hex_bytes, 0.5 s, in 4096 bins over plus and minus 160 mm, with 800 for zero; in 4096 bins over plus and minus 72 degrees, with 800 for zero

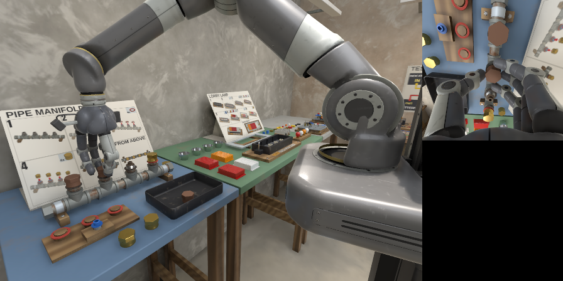R -310 239 579, 0 100 0, -77 -1 64, 32, tips 0 -27 175, 30 10 173, 0 28 180, -30 8 173. Base. Camera 1199, 0 27 96, 100 1 0

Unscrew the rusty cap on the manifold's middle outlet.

7FE8057F78078061BBE5280081B7FB8008008008007EF7FA800800800800800800
